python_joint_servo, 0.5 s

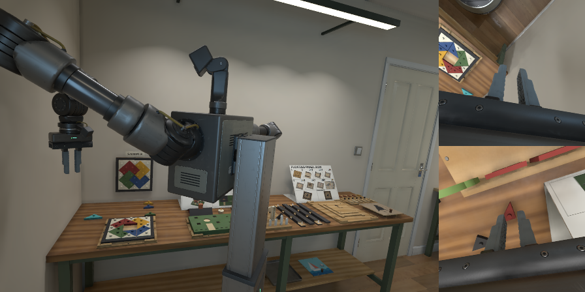R joints 80 110 -126 81 -45 11 116, 78 -758 906, 0 1 -100, 79 61 1, 19. L joints 135 44 -120 127 -73 27 152, 419 300 1219, 0 0 -100, 29 96 0, 19. Torso joints 862. Base. Camera -300 767 1434, 39 -91 -14, -91 -41 8
right.servo_j([1.392, 1.918, -2.206, 1.411, -0.784, 0.189, 2.033])
right.gripper.move(0.019)
left.servo_j([2.354, 0.760, -2.097, 2.223, -1.276, 0.464, 2.656])
left.gripper.move(0.019)
torso.move(0.862)
base.move(0.000, 0.000, 0.000)

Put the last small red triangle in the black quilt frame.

right.servo_j([1.343, 1.667, -2.594, 1.174, -0.345, 0.392, 2.365])
left.servo_j([2.350, 0.756, -2.098, 2.218, -1.275, 0.463, 2.655])
